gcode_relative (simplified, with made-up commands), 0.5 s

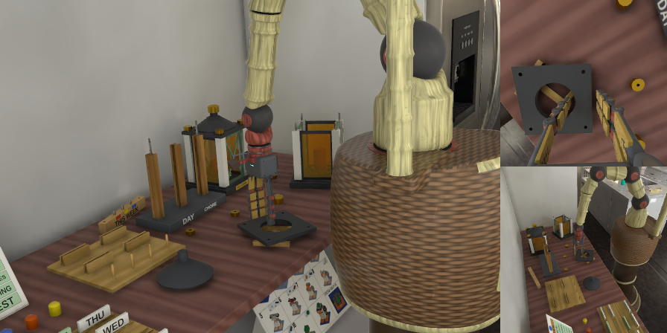R 497 -76 35, 0 0 -100, 93 -37 0, 55. Base. Camera -476 1175 697, 60 -74 -31, -79 -61 -7

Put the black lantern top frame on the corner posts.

G91 G1 X-0.5 Y-0.4 Z-0.5 A0.0 B0.0 C0.0 S21.0
